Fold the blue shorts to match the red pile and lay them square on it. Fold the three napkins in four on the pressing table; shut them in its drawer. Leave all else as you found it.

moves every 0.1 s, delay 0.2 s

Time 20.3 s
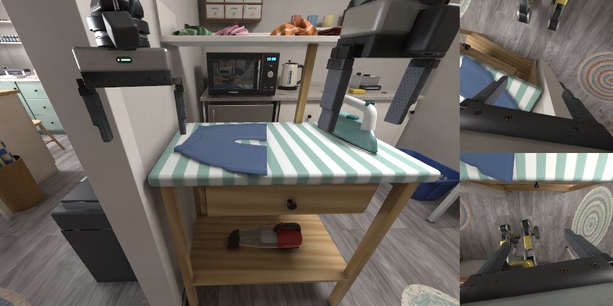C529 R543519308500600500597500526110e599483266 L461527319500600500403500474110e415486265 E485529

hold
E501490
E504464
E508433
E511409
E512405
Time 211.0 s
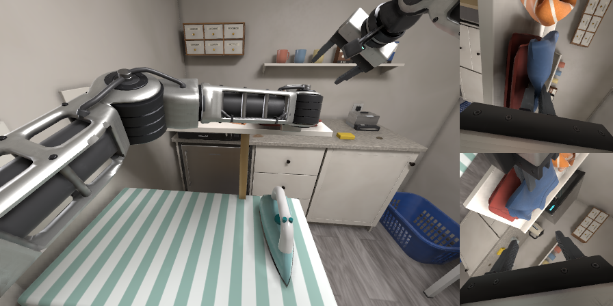C528 R562504379483554582424440524076e590510274 L540531384516523596501403524009e462513312 E514529

R515510503502501506500e512508495
R518513504502502508493
R520515505503502509500
R519516506503502509494
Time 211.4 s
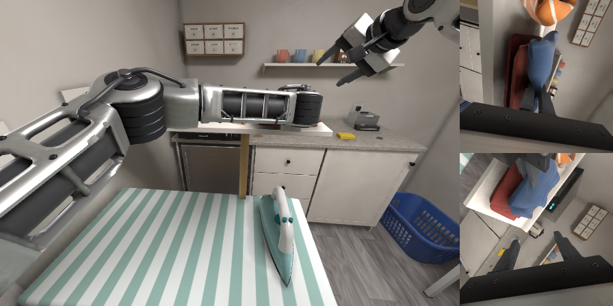C528 R566507380482552584427436524070e593512273 L540531384516523596501403524009e462513312 E514529

R515517505503502510500
R512517505503502510493
R508516507503502509500
R504516509504502509493
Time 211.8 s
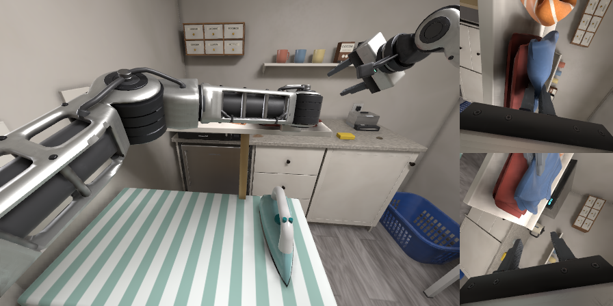C528 R573514382477545586438425523057e599520270 L540531384516523596501403524009e462513312 E514529

R502517513504502509500
R502517516503502509493
R500516519502502508500
R498515520502501507497
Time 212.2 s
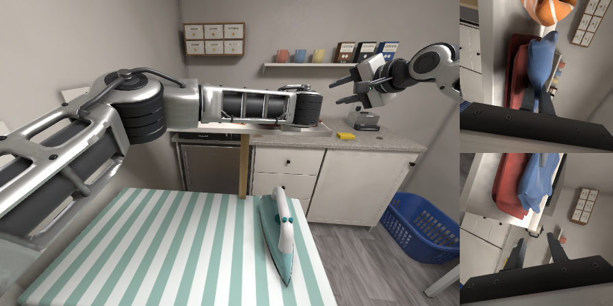C528 R576521386474537589450416521043e601527271 L540531384516523596501403524009e462513312 E514529

R498511516503501506500
R499508511502501504500
R499504506501501502500
hold
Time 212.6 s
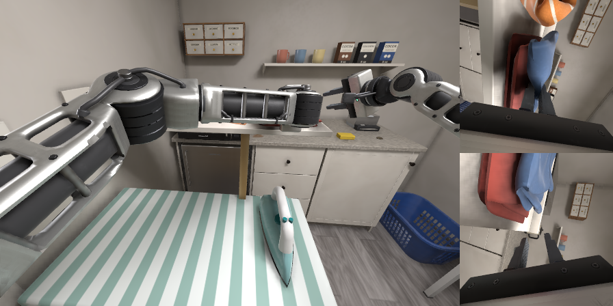C529 R576527394472531591460410518033e596532275 L540531384516523596501403524009e462513312 E514529

R500500500
hold
hold
hold
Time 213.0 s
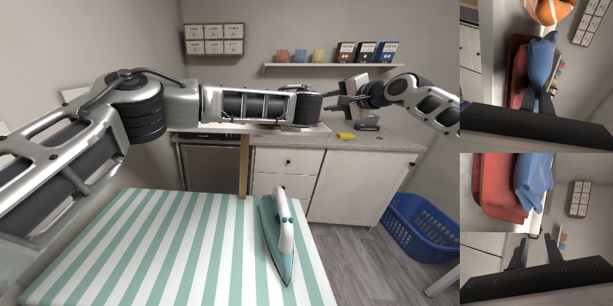C528 R575528395472530591462409518033e594533276 L540531384516523596501403524009e462513312 E514529

R500500496500500500503
R501500491500500500508
R502500486
R502500482500500500507e519499484
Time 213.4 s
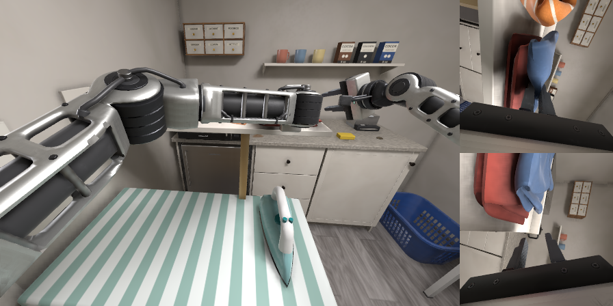C529 R576528394472530591462409518041e595533275 L540531384516523596501403524009e462513312 E514529

R502500479
R502500477500499500505
R502500478
R502500481
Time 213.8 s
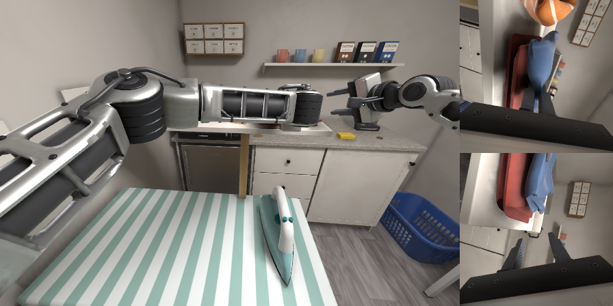C528 R576528386473529592462409518053e603533269 L540531384516523596501403524009e462513312 E514529

R501500486
R501501490
R501501495
R500500498500500500503
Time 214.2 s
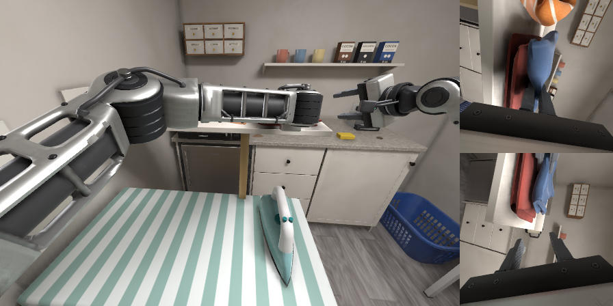C528 R577528378472529591462409518053e609534262 L540531384516523596501403524009e462513312 E514529

hold
hold
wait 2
R498496499500499503507
R496491498500497506523 L500499500
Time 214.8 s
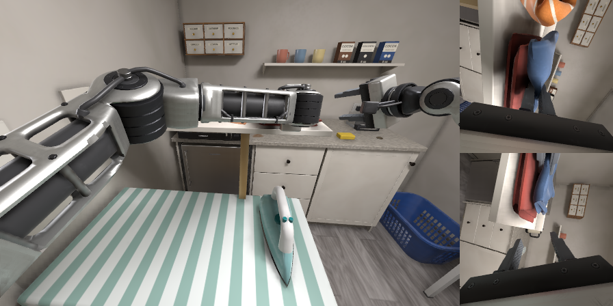C528 R577528377472529591462409518056e610534260 L540531384516523596501403524009e462513312 E514529

R494487497500496509500 L501498500
R491485496500495511518 L501497500
R488485496500494513500 L501496500
R487487496500494514513 L501495500
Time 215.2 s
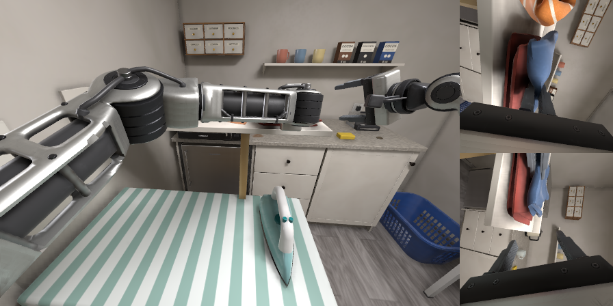C528 R576524376466527590469406516079e610534261 L540530384516523596501403524009e462513312 E514529

R486491498500494513500 L502494500
R485495499500495511500 L503494500
R485498504500497506500 L503494500
R485501508 L502494500
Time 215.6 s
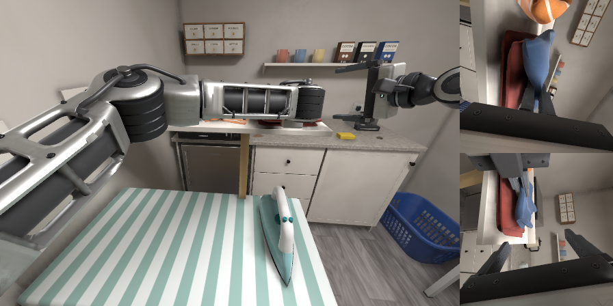C528 R570519375454519587487402515110e609537262 L541528384516523596501403524009e463512311 E514529

R488502509e494497506 L502495500
R491502508 L501496500
hold
L500500500
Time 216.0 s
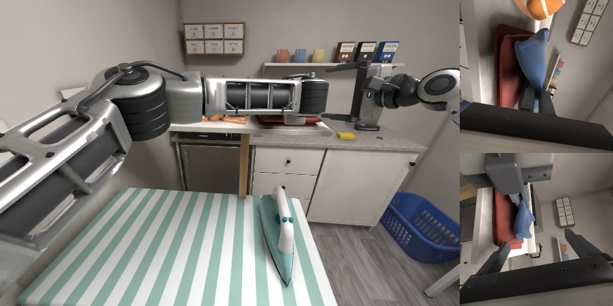C529 R564519377450516585492401514110e606537265 L542526384516523596501403524009e464511311 E514529

R500500500
hold
R499500500
R497500500 L500499500
R494500499
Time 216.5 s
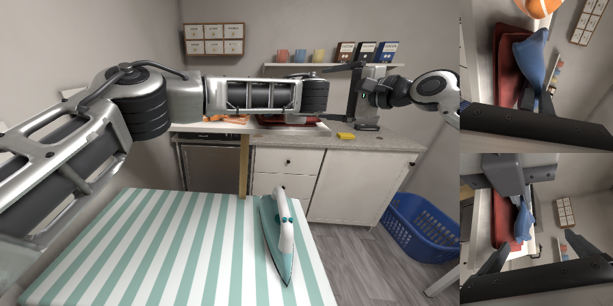C528 R563519379451516585492401514110e605537266 L542526384516523596501403524009e464511311 E514529

R490501500 L500498500
R488501501 L500498500
R487501502500501500500 L500498500
R488500504 L500498500
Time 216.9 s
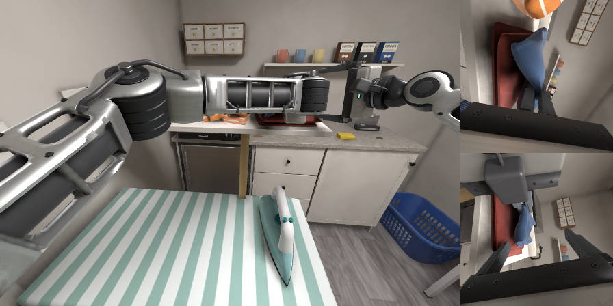C528 R559520379451516585492401514110e605537267 L542525384516523596501403524009e464511311 E514529

R489500508 L500498500
R489500511 L501498500
R490500513 L501498501
R492499514501501500500 L500497501
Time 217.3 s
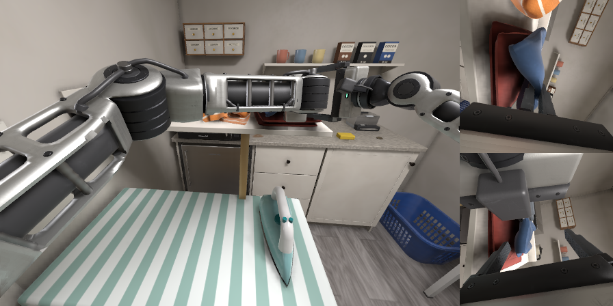C528 R554520381451516586492401514110e603536269 L542525384516523596501403524009e464511310 E514529

R494496513501502500500 L500497501
R496493513500504500500 L501497502
R497491512500505500500 L501497502
R497490511500504500500 L501497502
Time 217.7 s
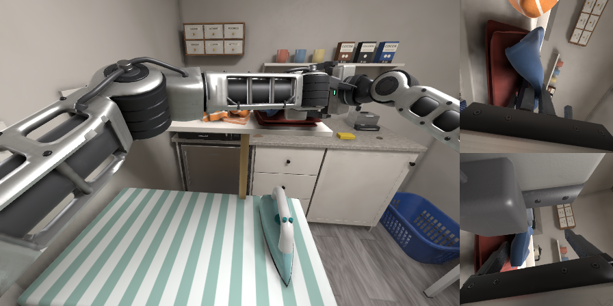C528 R551519387453516587492401514110e597535274 L542523385515523596501403524009e465510310 E514529

R497488510 L501497503
R498489509 L502497503
R499488508 L501498503
R499488506 L501498502
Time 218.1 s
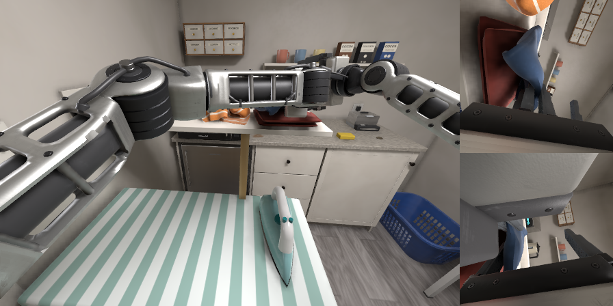C528 R549514392457516589493401514110e592531278 L542522386516523596501403524009e465510310 E514529

R499490504
R499492503 L500499501
L500499501
hold
